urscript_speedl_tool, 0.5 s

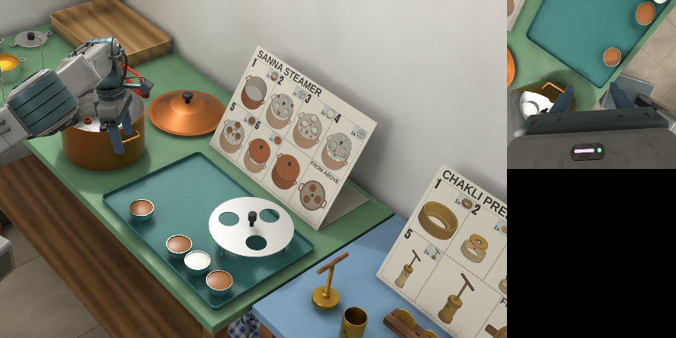R -221 1096 1410, 18 98 -7, -13 -5 -99, 69. Camera 1271, 5 64 77, 100 -8 0

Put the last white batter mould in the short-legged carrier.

speedl(in_tool([0.159, 0.163, 0.076, -0.08, 0.28, 0.31]), a=5)
rq_move(69)
